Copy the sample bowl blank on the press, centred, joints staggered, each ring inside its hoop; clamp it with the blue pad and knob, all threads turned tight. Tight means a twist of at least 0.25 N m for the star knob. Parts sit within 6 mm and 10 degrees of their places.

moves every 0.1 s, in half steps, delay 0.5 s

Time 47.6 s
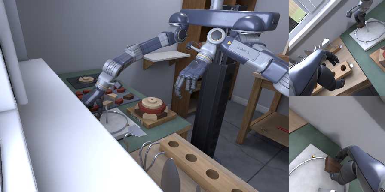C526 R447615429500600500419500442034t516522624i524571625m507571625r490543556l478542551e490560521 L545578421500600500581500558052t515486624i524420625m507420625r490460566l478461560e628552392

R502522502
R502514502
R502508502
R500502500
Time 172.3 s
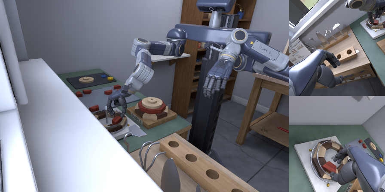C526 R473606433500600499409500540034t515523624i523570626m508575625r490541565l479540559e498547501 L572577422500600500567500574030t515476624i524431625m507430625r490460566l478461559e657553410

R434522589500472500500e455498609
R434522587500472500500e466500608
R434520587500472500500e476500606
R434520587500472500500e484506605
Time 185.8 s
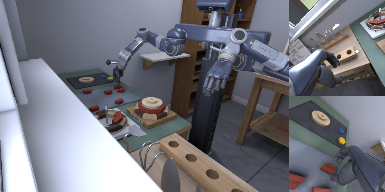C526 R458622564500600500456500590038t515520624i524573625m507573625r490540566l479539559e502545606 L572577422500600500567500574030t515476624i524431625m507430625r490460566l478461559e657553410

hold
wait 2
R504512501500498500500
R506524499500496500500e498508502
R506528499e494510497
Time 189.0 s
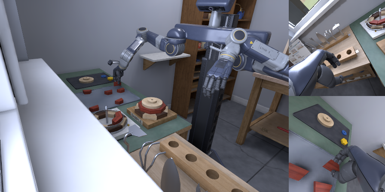C526 R459619558500600500443500582021t515529624i522566625m506566625r490541557l478541552e500542603 L572577422500600500567500574030t515476624i524431625m507430625r490460566l478461559e657553410

R507488402500444500500
R509488402498444500500
R506488404498444500500e478498460
R506488404498444500500e480494461
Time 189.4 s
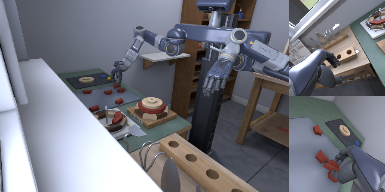C526 R460617537500600500415500553021t515529624i522566625m506566625r490542556l478542551e494541595 L572577422500600500567500574030t515476624i524431625m507430625r490460566l478461559e657553410

R506488404498444502500e480500459
R508488404498444502500e482504461
R506488406500444500500e482504459
R506488406500444500500e482506457
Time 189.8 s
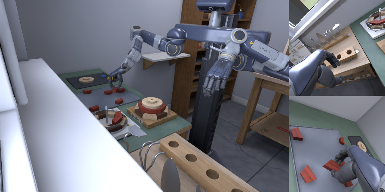C526 R462615516500600500401500513021t515529624i522566625m506566625r490543556l478542551e489541587 L572577422500600500567500574030t515476624i524431625m507430625r490460566l478461559e657553410

R506486404498444500500e482508455
R506488404498444500500e483510451
R506488404498444502500e484514447
R506488406498446502500e485520441
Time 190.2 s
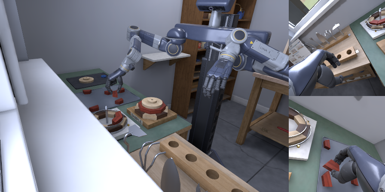C526 R463612494500600500404500471021t515529624i522566625m506566625r490543556l478542551e484541577 L572577422500600500567500574030t515476624i524431625m507430625r490460566l478461559e657553410

R505488410498448500500e487522439
R506492418498452500500
R503500440498464500500
R503508466498478500500t504540480m500480491
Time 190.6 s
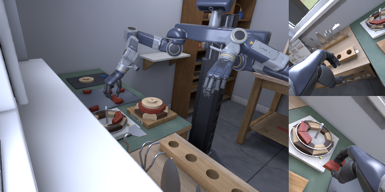C526 R464610473500600501425501433021t515529624i522566625m506566625r490543556l478542551e481542566 L572577422500600500567500574030t515476624i524431625m507430625r490460566l478461559e657553410

R502506488
hold
hold
R502500502500500500500
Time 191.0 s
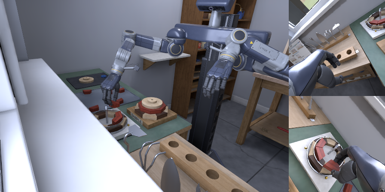C526 R466608453500600500455500411021t515529624i522566625m506566625r490543556l478542551e478548555 L572577422500600500567500574030t515476624i524431625m507430625r490460566l478461559e657553410

hold
Rt506540480i498478492m497479490
hold
hold
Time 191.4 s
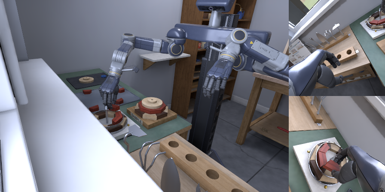C526 R466609451500600500461500408021t513529624i522565625m508566625r490543556l478542551e478549553 L572577422500600500567500574030t515476624i524431625m507430625r490460566l478461559e657553410

hold
hold
R502498502
hold
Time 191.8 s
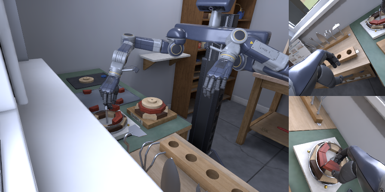C526 R466610450500600500461500408021t513530624i522566625m506566625r490543556l478542551e478549553 L572577422500600500567500574030t515476624i524431625m507430625r490460566l478461559e657553410

hold
R500498502
R499498504500502500500
R499500504
R499502504500502500500
R502510502
R502520502
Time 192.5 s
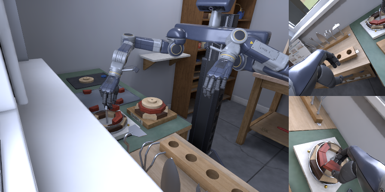C526 R466610451500600500461500408021t513530624i522566625m505566625r490543556l478542551e478549553 L572577422500600500567500574030t515476624i524431625m507430625r490460566l478461559e657553410

R502524502
R502522502e499508492
R502512500
R502504500500502502500
